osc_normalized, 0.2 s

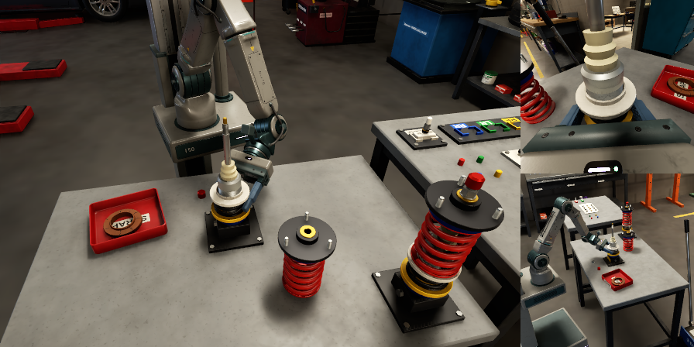R 596 -75 97, 56 -74 -38, -79 -61 1, 75. Base. Camera 1134 -256 618, -71 34 -62, 43 90 0

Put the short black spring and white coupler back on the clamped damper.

[0.001, -0.007, -0.013, 0.000, 0.000, 0.000, -0.99, 0.000, 0.000, 0.000]
